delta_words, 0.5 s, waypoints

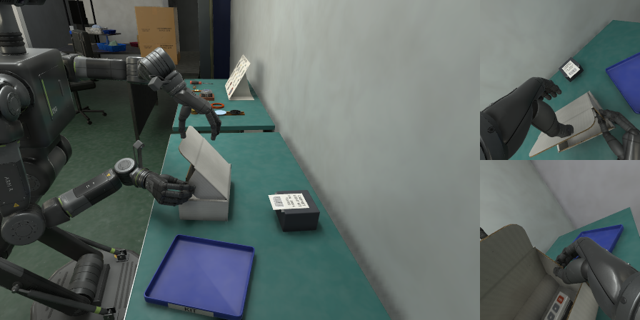R -137 493 713, 96 21 18, 21 -15 -97, 0, tips 15 40 124, 21 54 125, 5 53 125, -12 48 120, -27 51 109. L -113 340 767, 0 100 0, -100 0 1, 74, tips 15 -2 124, 21 -91 125, 4 -91 125, -12 -92 122, -28 -94 108. Base. Camera 616, 1 48 88, 100 -3 0

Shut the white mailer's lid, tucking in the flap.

R right 1 down 3 away 1 tipaway 0 open 1t498516493i499490496m500495497r500500500l500501500 L right 2 down 1 away 1 tipnear 1 ccw 1 tipright 1 close 1t500500500i500500500m500500500r500500500l500500500 B500500500
